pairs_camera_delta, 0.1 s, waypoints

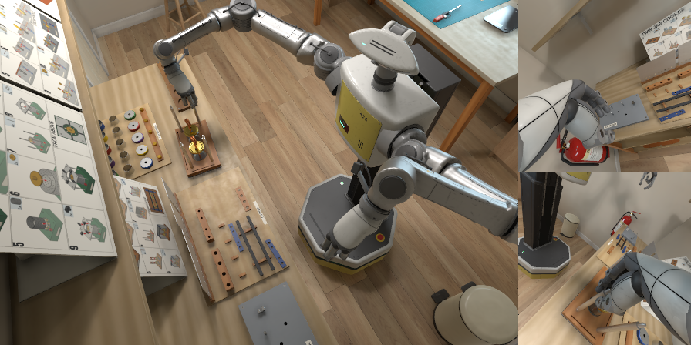R -285 -299 1412, 9 51 85, 52 71 -48, 8, tips 16 35 135, 26 58 136, 7 60 136, -11 43 71. L 198 176 820, 8 51 85, 76 -59 28, 35, tips 14 -25 134, 26 -77 136, 7 -77 135, -11 -43 71. Base. Camera 2061, -8 -51 -85

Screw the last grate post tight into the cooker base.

R: position x=+0 y=+0 z=+1 rotation rx=+0.3 ry=+1.6 rz=+2.5 grip=-8 thumb thumb_x=+1 thumb_y=+10 thumb_z=-3 index index_x=-1 index_y=-3 index_z=-2 middle middle_x=+0 middle_y=-6 middle_z=-2 ring ring_x=+0 ring_y=+0 ring_z=-3 | L: position x=+0 y=+0 z=+0 grip=-1 thumb thumb_x=-1 thumb_y=+0 thumb_z=+0 index index_x=+0 index_y=+1 index_z=+0 ring ring_x=+0 ring_y=+0 ring_z=+0 | base forward=+0 left=+0 turn_left=+0.0
